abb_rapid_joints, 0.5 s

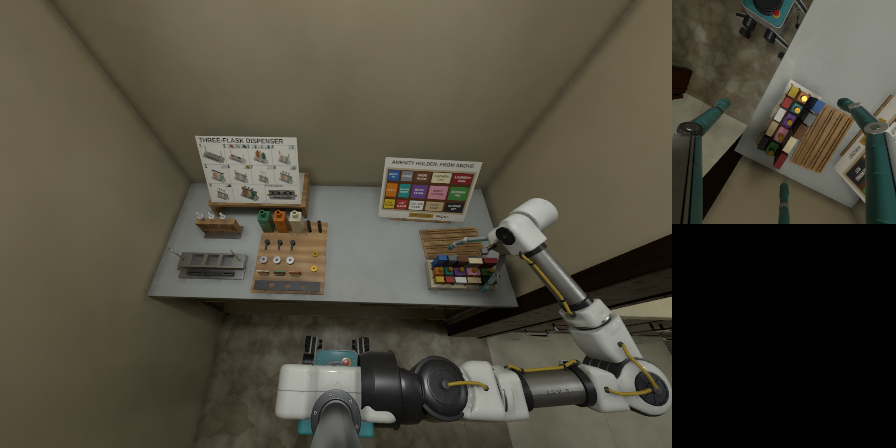R joints 82 91 -68 124 97 -101 34, 396 -483 267, 0 0 -100, 100 0 0, 175, tips 0 -96 200, 83 48 199, -83 48 199. Torso joints 412. Base. Camera 51 -9 1100, 50 2 -87, 3 -100 -1
MoveAbsJ [81.9,90.5,-67.8,123.6,97.1,-101.4,33.8], vmax, fine, tool0;
g_MoveTo 174.9;
Set_thumb [0.0,-96.3,199.5];
Set_index [83.5,47.9,199.1];
Set_middle [-83.2,48.4,199.0];
Set_torso [411.8];
Set_base [0.0,0.0,0.0];

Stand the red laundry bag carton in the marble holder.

Stop;
